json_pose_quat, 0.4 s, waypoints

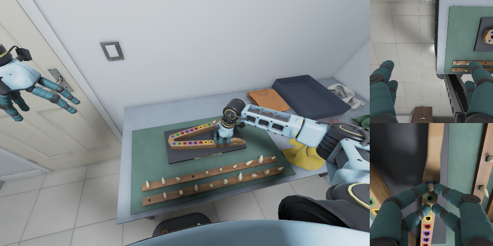R 447 -262 100, 0 7 -100, -100 6 0, 6, tips 19 -12 130, 19 11 131, -19 8 129, -19 -8 129. L 469 301 430, 0 0 -100, 0 -100 0, 112, tips 19 66 131, 19 -66 131, -19 -66 131, -19 66 131. Base. Head -12 52. Camera 127 -16 709, 60 -13 -79, -21 -98 0
{"right": {"position": [0.447, -0.262, 0.100], "rotation": [0.023, -0.686, 0.727, 0.025], "gripper": 0.006, "thumb": [0.019, -0.012, 0.130], "index": [0.019, 0.011, 0.131], "middle": [-0.019, 0.008, 0.129], "ring": [-0.019, -0.008, 0.129]}, "left": {"position": [0.469, 0.301, 0.430], "rotation": [0.001, -1.000, 0.000, 0.001], "gripper": 0.112, "thumb": [0.019, 0.066, 0.131], "index": [0.019, -0.066, 0.131], "middle": [-0.019, -0.066, 0.131], "ring": [-0.019, 0.066, 0.131]}, "base": [0.000, 0.000, 0.000], "head": [-0.210, 0.907]}

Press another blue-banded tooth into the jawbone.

{"right": {"position": [0.446, -0.261, 0.108], "rotation": [0.022, -0.693, 0.721, 0.025], "gripper": 0.015, "thumb": [0.019, -0.018, 0.130], "index": [0.019, 0.016, 0.131], "middle": [-0.019, 0.018, 0.130], "ring": [-0.019, -0.018, 0.130]}, "left": {"rotation": [0.000, -1.000, 0.000, 0.002]}}
